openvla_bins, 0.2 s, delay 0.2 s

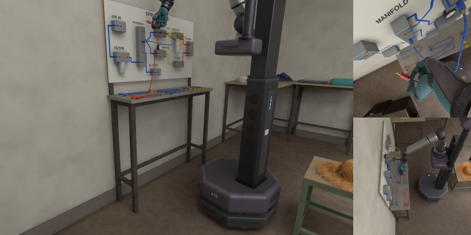R -148 -565 1282, -42 70 -58, -14 58 80, 0, tips 17 34 107, 20 50 108, 6 45 63, -10 43 56, -22 42 51. Base. Camera 996, 2 -97 -25

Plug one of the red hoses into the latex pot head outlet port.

152 117 156 116 142 129 2 128 128 128 128 128 128 128 128 128 128 128 128 128 128 128 128 128 128
